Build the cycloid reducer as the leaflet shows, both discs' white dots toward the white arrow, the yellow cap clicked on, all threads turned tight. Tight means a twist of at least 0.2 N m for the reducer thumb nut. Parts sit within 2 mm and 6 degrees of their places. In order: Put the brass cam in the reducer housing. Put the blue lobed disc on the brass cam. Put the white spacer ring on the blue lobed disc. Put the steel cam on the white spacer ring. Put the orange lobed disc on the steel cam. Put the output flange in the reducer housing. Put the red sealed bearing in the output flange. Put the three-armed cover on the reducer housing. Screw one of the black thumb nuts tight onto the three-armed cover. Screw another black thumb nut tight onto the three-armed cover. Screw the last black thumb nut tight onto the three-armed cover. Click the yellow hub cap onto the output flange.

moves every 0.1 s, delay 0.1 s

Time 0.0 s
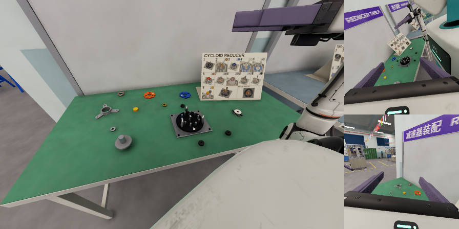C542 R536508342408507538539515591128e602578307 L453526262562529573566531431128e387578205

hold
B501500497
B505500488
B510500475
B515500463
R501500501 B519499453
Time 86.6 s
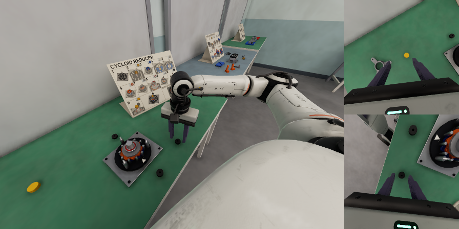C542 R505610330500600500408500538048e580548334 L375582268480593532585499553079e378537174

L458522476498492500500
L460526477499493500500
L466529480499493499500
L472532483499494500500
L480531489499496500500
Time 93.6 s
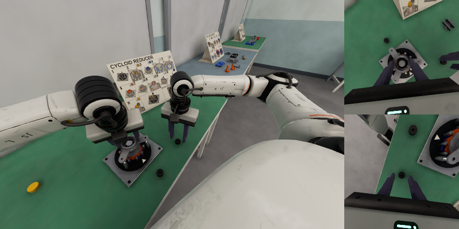C542 R505610330500600500408500538048e580548334 L457595315486594531591500541057e405536251

L500505500
L500505500
L500504500
L500504500
L500504500
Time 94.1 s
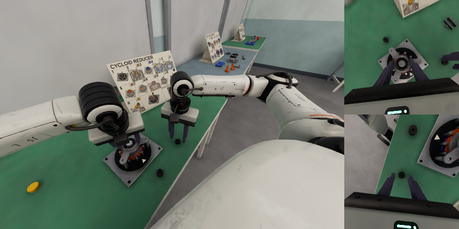C542 R505610330500600500408500538048e580548334 L457597315486594531591500541057e405538251

L500505500
L500505500
L500503500
L500502500
L500501500500499500510
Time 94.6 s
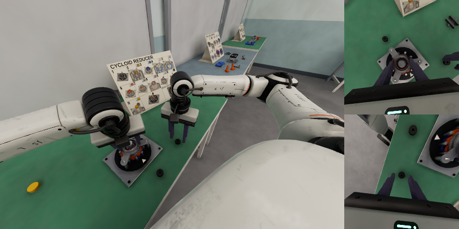C542 R505610330500600500408500538048e580548334 L457600315486594531591500541057e405539251

L500501499500499500508
hold
hold
hold
hold
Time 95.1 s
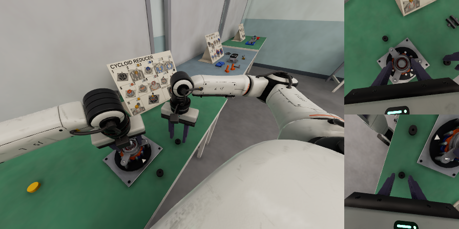C542 R505610330500600500408500538048e580548334 L457600315486594531591500542065e405539252

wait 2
R500505500 L499489500
R500511500 L496479499
R500513500 L487476495
R500512499 L478480491500500500497
R499510499 L467484487
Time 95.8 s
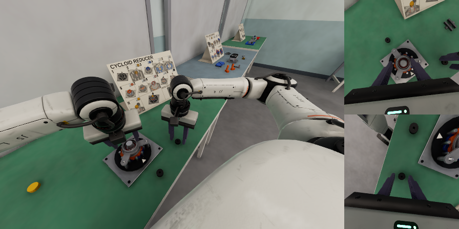C542 R505614330500600500408500538048e580550333 L455593314486594531591500542065e403536250

R499508500500500500467 L459487484
L455491482499499500496
L453496481499499500495
L452499481
L451501481500499501500e478502460
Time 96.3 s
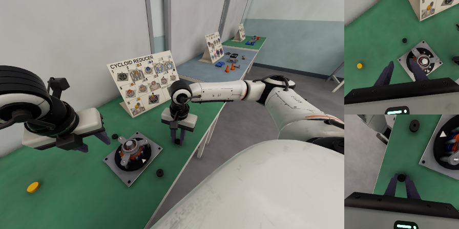C542 R505617330500600500408500538025e580551333 L433587305486594531590499543057e388534233

L451504481e481502459
L452506481499499500496e484504459
L452509481e487506460
L452511481500499500500
L453514481500499501500
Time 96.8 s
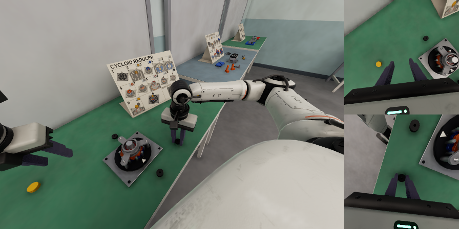C542 R505617330500600500408500538025e580551333 L406590295486594531590500544053e378537210

L455518482
L459522484500499500500
L464525486
L473526490500499501500
L483525493
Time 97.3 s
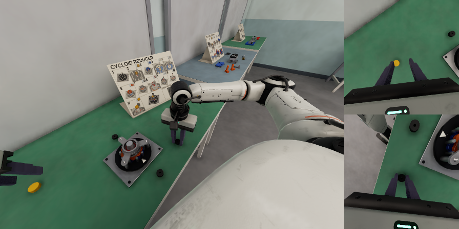C542 R505618330500600500408500538025e580551333 L382601286485594531589499545053e376543192

L491519496
L496512499
L499507500
hold
L501501500
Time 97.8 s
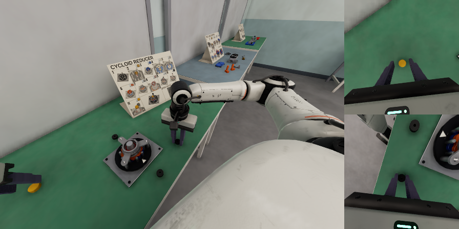C542 R505618330500600500408500538025e580551333 L377610284484594530589500545053e376546189

L500501500
hold
hold
hold
R500490499500499500500
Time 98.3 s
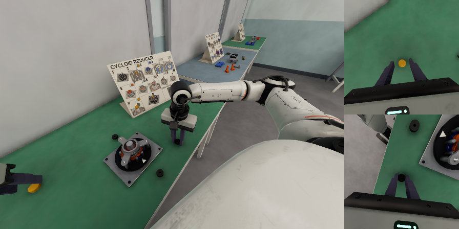C542 R505618330500600500408500538025e580551333 L377611284484594530589500545053e376546189

R499479499500497500500
R494470499500491500500
R488465497499486500500
R478464495500483500500
R469466492500481500500
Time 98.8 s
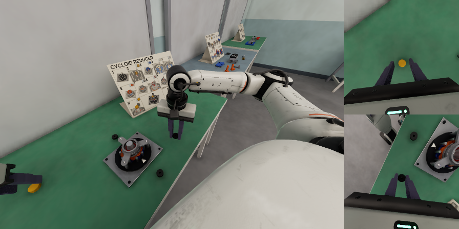C542 R501603329499600500403500523025e577547335 L377611284484594530589500545053e376546189

R461471490500479499500
R456478489500479500500e450484509
R458487489500481500500e456481505 Le500503500
R462494490500484501500e463488501 Le500498501
R471503492500489501500e473498500
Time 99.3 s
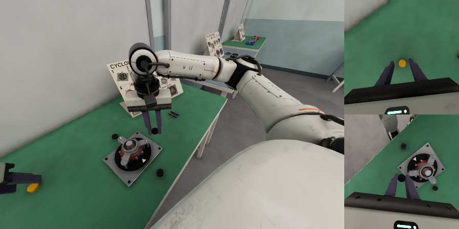C542 R480591323501600500401501486025e553539340 L377610284484594530589501545053e376546189

R480509495500493501500
R489512498500496501500
R496511499
R500508500
R500504500
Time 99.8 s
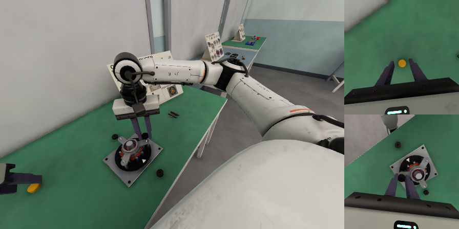C542 R472596321500600500403500476025e544541340 L377610284484594530589500545053e376546189

hold
R500501500
hold
hold
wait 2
R500502500
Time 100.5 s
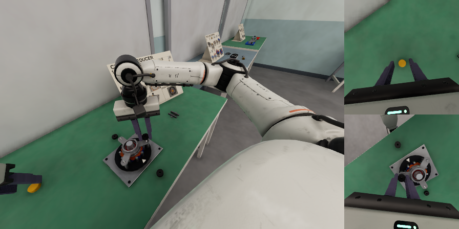C542 R472597321500600500403500476025e544541340 L377610284484594531589500545053e376546189

R500504500
R500506500
R500506500
R500505500
R500504500
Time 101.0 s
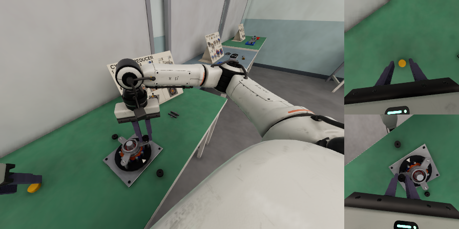C542 R472599321500600500403500476025e544543340 L377610284484594531589500545053e376546189

R500503500
hold
hold
R500500500500524500500
R500500500500548500500
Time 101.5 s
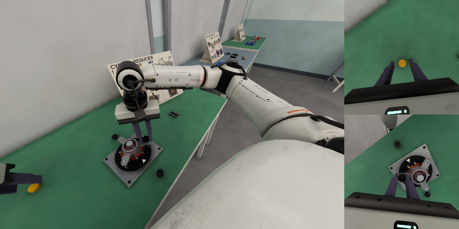C542 R472600321500600500402500481025e544543340 L377610284484594531589500545053e376546189

R500500500500556500500
R500500500500557499500
R501500500500558499500
R501500500500558499500
R501500500500557499500e499498500
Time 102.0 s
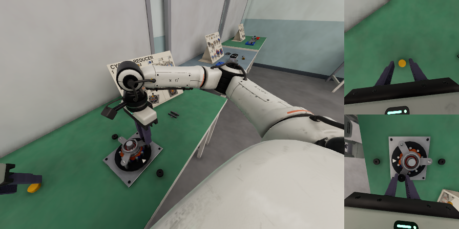C542 R472600321499600500436500577025e544544340 L377610284484594530589500545053e376546189

R501500500500557499500
R501500500500557499500
R501500500500558499500
R501500500499558499500
R501500500499557499500
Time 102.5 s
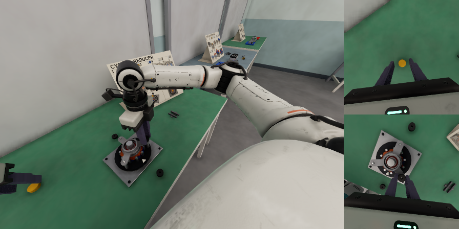C542 R472600321499600500539500592025e544543340 L377610284484594531589500545053e376545189

R501500500500557499500e499496500
R501500500500558499500
R501500500500558499500
R501500500500557499500
R501500500500557499500
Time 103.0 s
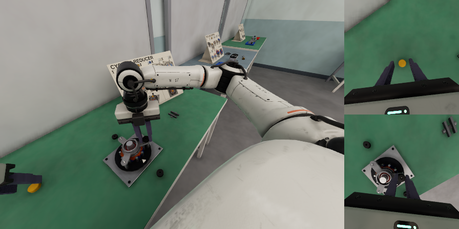C542 R472600321500600500600500509025e544543340 L377610284484594531589500545053e376546189

R500500500500558499500
R500500500499558499500
R500500500499554499510
R501500500500533499508
R501500500500511499500
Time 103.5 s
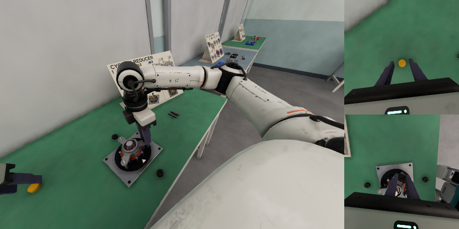C542 R472600321499600500559500419025e544544340 L377610284484594531589500545053e376546189

hold
R499500500499496500500
R499500500500476500500
R500500500500454500500
R500500500500443500500
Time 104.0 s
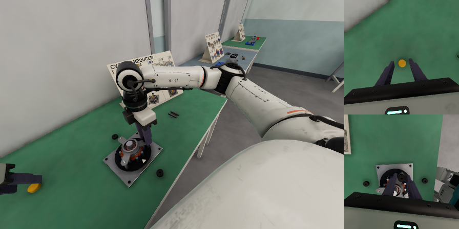C542 R472600321500600500575500434033e544544340 L377610284484594531589500545053e376546189

R500500500500442501500e500495500
R500500500500442501500
R500499500500442500500
R500500500500442500500
R500500500499442500500
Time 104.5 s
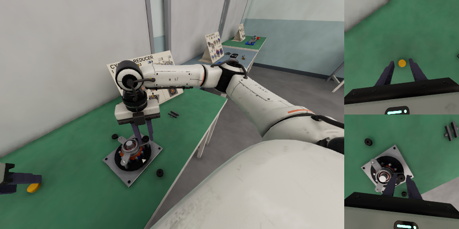C542 R472600321500600500593500537033e544542340 L377610284484594530589500545053e376545189

R500500500499442500500
R500500500500441501500
R500500500500441501500
R500500500500442500500
R500500500500442500500
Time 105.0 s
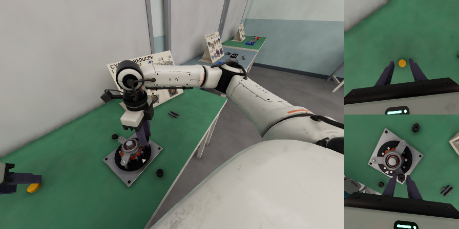C542 R472600321500600500509500600033e544543340 L377610284484594531589500545053e376545189

R500500500500442500500
R500500500499442500500
R500500500499442500500
R500500500500442501500e501498500
R500500500500442501500
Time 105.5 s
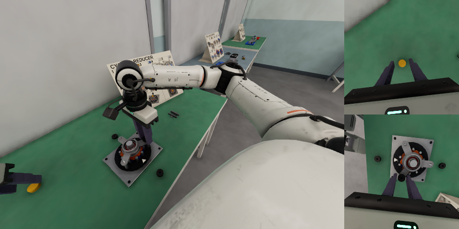C542 R472600321500600500415500553033e544543340 L377610284484594530589500545053e376545189

R500500500500442500500
R500500500500442500500
R500500500500442500500
R500500500500442500500
R500500500500442500500
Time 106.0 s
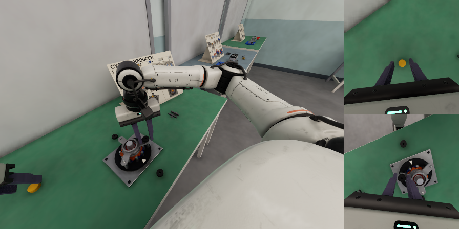C542 R472600321500600500415500448033e544543340 L377610284484594530589500545053e376545189

R500500500500442500500
R500500500500442500500
R500500500500446500480
R500500500500466500500
R500500500500488500500
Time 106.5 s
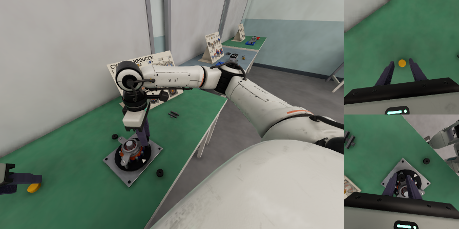C542 R472600321500600500501500400033e544544340 L377610284484594531589500545053e376545189

hold
hold
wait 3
R500500500500525500500e501497500
R500500500500549500500
R500500500500557500500
